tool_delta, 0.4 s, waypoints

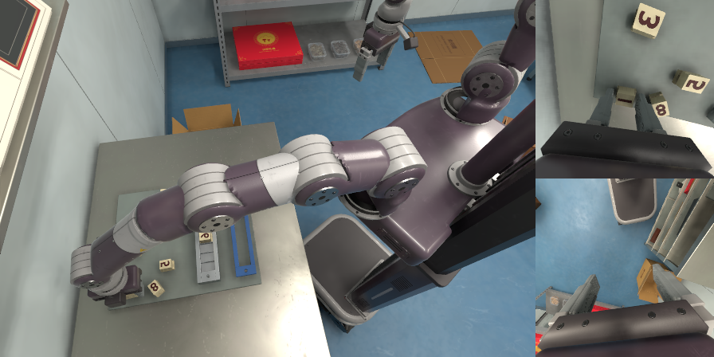R 302 577 708, 0 100 0, -76 0 -64, 94. L -323 771 129, -7 100 -4, 97 8 22, 40. Base. Camera 806, 1 86 51, 100 -1 0

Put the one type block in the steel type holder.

R500500500 L500500500500499500460
